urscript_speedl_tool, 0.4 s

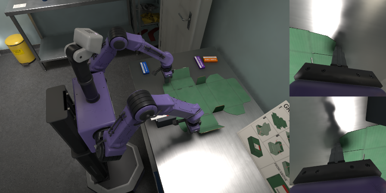R 236 978 490, 9 100 2, -27 1 96, 0. L 129 978 875, 8 100 3, -26 -1 96, 0. Base. Camera 1891, -2 80 61, 100 2 0

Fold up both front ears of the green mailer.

speedl(in_tool([-0.005, 0.018, -0.058, 0.00, 0.00, 0.00]), a=5) # right
rq_move(255) # right
speedl(in_tool([-0.005, -0.019, -0.057, 0.00, 0.00, 0.00]), a=5) # left
rq_move(255) # left
set_base([0.000, 0.000, 0.000])
